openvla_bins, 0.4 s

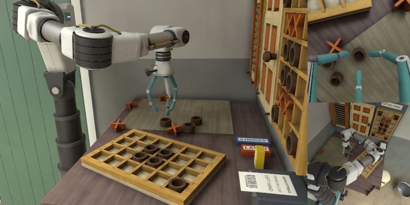R 46 31 1094, 4 95 32, -21 -30 93, 57, tips 0 -35 199, 30 17 199, -30 17 199. Base. Camera 458, -4 -95 -32

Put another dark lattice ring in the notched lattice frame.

129 133 130 128 130 129 84 128 128 128 128 128 128 128 128 128 128 128 128
